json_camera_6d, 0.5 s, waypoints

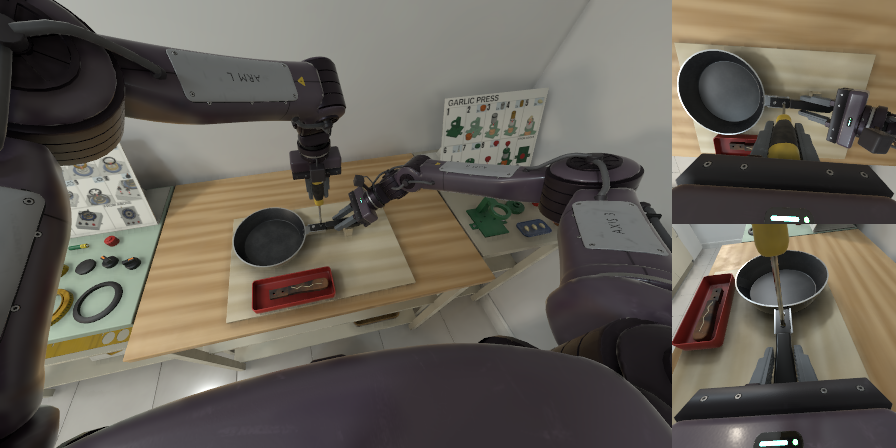R 7 -5 703, -75 50 42, -19 -79 59, 28. L -46 -81 586, 0 60 80, 98 -14 11, 29. Base. Camera 633, 0 -60 -80
{"right": {"position": [0.007, -0.005, 0.703], "rotation": [-0.628, -0.362, -0.689, -0.192, -0.786, 0.588], "gripper": 0.028}, "left": {"position": [-0.046, -0.081, 0.586], "rotation": [-0.176, -0.790, 0.587, 0.984, -0.140, 0.106], "gripper": 0.029}, "base": [0.000, 0.000, 0.000]}

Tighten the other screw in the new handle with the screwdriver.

{"right": {"position": [0.007, -0.005, 0.704], "rotation": [-0.628, -0.362, -0.689, -0.191, -0.786, 0.588], "gripper": 0.000}, "left": {"position": [-0.046, -0.080, 0.587], "rotation": [0.764, -0.515, 0.389, 0.646, 0.617, -0.450], "gripper": 0.000}, "base": [0.000, 0.000, 0.000]}
